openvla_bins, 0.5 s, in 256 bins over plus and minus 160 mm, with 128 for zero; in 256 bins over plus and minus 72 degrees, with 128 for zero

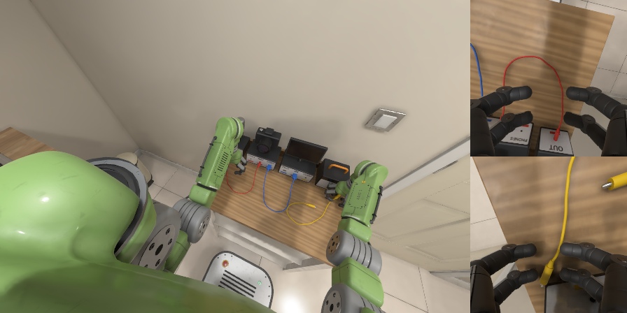R 489 215 765, 0 62 79, -80 -47 37, 27, tips 18 -22 130, 18 21 130, -18 22 131, -18 -22 131. L -19 61 734, 0 61 79, -97 -20 15, 40, tips 19 28 131, 18 -28 131, -18 -28 131, -18 28 131. Base. Camera 747, 0 -61 -79

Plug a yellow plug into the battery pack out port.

129 134 137 128 128 128 55 128 128 128 128 128 128 128 128 128 128 128 128 128 128 128 128 128 128 82 128 128 128 128 128 128 128 128 128 128 128 128 128 128 128
